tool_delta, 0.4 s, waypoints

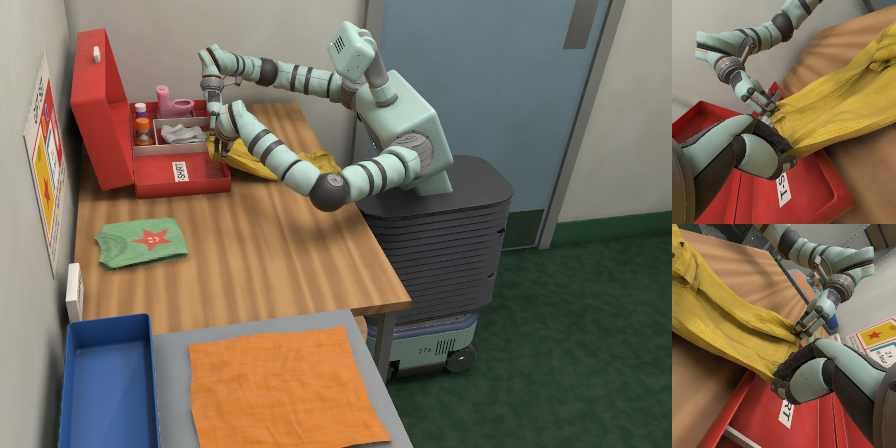R -284 803 1668, -8 99 -6, 19 -4 -98, 0, tips 13 35 103, 18 46 105, 3 44 104. L -244 805 1532, -16 98 9, 36 14 -92, 0, tips 14 -37 102, 18 -49 105, 3 -47 104. Base. Camera 1671, 4 55 84, 100 -7 0

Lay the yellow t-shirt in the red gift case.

R373506540497484535500t501512495i499491496m500498499 L375488543496486471500t501490496i500508497m500502499 B500500500
